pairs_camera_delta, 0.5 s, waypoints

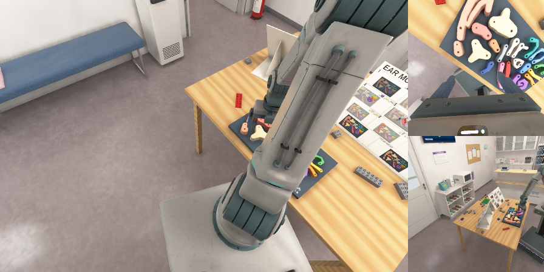R 230 -37 775, 0 53 85, 98 16 -10, 100. Base. Head -16 58. Camera 788, 0 -53 -85

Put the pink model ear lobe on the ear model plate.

done
